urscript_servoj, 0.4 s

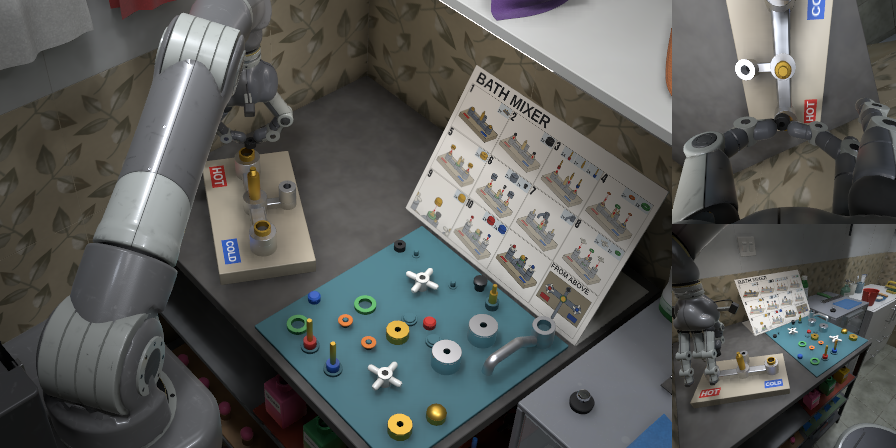R joints -31 60 17 60 -36 73 -117, 604 455 139, -2 -1 -100, -81 58 1, 12, tips 0 -21 158, 30 101 173, 0 15 160, -30 101 173. Torso joints 878. Base. Camera -219 -719 1343, 47 53 -71, 75 -66 0
servoj([-0.5496, 1.0551, 0.2887, 1.0525, -0.6334, 1.2794, -2.0443])
rq_move(235)
set_thumb([0.000, -0.021, 0.158])
set_index([0.030, 0.101, 0.173])
set_middle([0.000, 0.015, 0.160])
set_ring([-0.030, 0.101, 0.173])
set_torso([0.878])
set_base([0.000, 0.000, 0.0000])

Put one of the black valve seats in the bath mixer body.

servoj([-0.5979, 1.1819, 0.2816, 0.8755, -0.6568, 1.3206, -2.0833])
rq_move(255)
set_thumb([0.000, -0.018, 0.157])
set_middle([0.000, 0.011, 0.158])
set_base([0.000, 0.000, -0.0002])
